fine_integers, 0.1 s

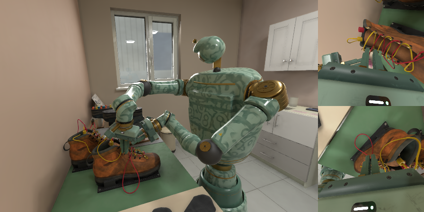R 567 -61 958, 1 -23 -97, 73 -66 16, 4. L 507 -129 958, 91 -10 -40, -40 5 -92, 12. Base. Camera 710 511 1280, -47 -85 -22, -87 49 -3
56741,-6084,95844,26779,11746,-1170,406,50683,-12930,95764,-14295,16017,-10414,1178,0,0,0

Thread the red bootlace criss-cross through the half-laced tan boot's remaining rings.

56227,-6802,96645,28372,8559,579,0,48602,-12993,96483,-14158,16097,-11359,1178,-6,3,-1
